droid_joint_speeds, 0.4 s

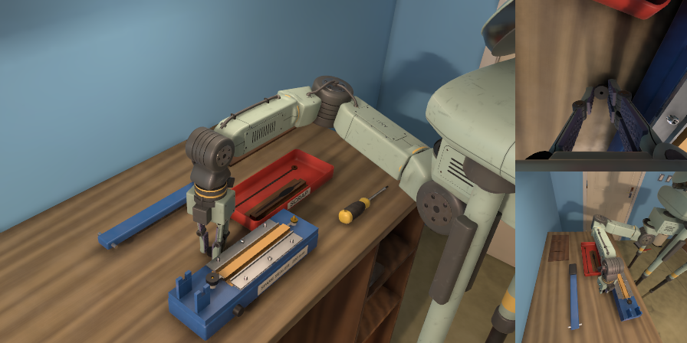R joints -1 99 -84 108 100 -93 -14, 496 390 21, 0 0 -100, -84 -55 0, 22. Torso joints 604. Base. Camera -232 771 793, 68 -46 -57, -53 -84 4

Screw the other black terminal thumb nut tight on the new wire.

[-0.01, 0.06, 0.12, -0.05, 0.09, -0.10, -0.01, 1.00, 0.000, 0.000, 0.000, 0.000]
